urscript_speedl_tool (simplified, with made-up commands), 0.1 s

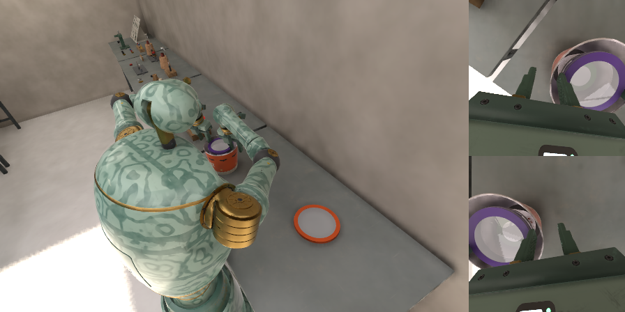R -75 714 922, 12 98 17, 85 -2 -53, 39. L -229 715 1019, 10 98 19, 85 1 -53, 39. Base. Camera 1621, -7 63 77, 99 12 0

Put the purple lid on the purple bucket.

right: speedl(in_tool([-0.012, -0.005, 0.041, 0.00, 0.00, 0.00]), a=5)
right: rq_move(162)
left: speedl(in_tool([-0.007, 0.004, 0.049, 0.00, 0.00, 0.00]), a=5)
left: rq_move(163)
set_base([0.000, 0.000, 0.00])
